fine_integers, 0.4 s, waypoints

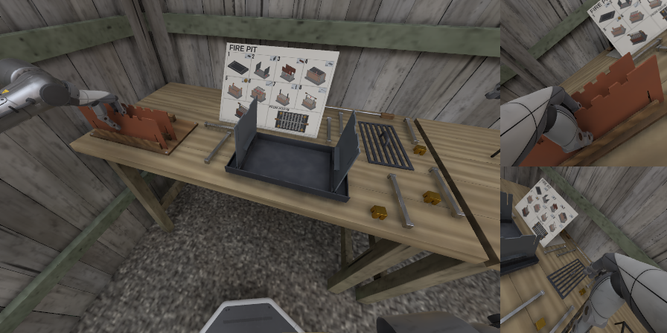R 402 -541 266, 0 0 -100, 100 0 0, 104, tips 9 -10 133, 25 112 135, 7 113 135, -11 113 131. L 712 415 74, 10 -4 -99, -92 38 -11, 8, tips 16 -36 134, 25 -59 136, 7 -62 135, -11 -62 131. Base. Camera 134 -6 425, 69 -5 -72, -7 -100 0
40247,-54091,26565,-22204,-22200,5,10370,876,-997,13307,2490,11225,13492,653,11268,13534,-1139,11308,13135,71226,41530,7366,-17127,25592,-1344,846,1610,-3589,13447,2484,-5915,13605,667,-6195,13540,-1100,-6226,13149,0,0,0

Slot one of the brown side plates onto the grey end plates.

40250,-54109,26520,-22208,-22203,0,10370,877,-993,13308,2491,11221,13493,655,11266,13535,-1140,11305,13136,71210,41517,7353,-17132,25597,-1340,0,1743,-4401,13466,2501,-5593,13539,667,-5528,13544,-1100,-5562,13151,4,10,5
